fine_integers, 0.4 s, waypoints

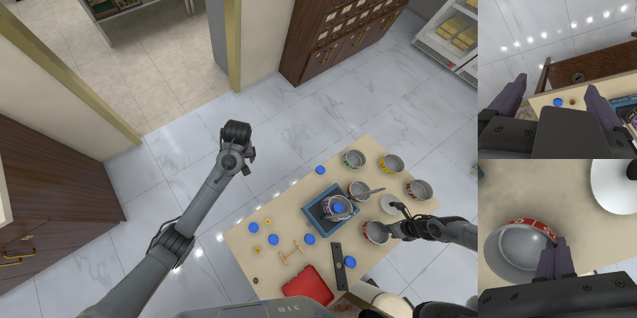R 147 -670 25, 1 0 -100, 22 -98 0, 5. L 462 -28 261, 0 0 -100, 0 -100 0, 94. Base. Camera 216 -6 912, 36 -4 -93, -11 -99 0
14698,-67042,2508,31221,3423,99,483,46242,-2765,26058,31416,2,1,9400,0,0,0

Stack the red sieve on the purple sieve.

14693,-61042,12778,31303,-2508,10,0,46244,-2776,26060,31412,9,6,9400,12,0,0
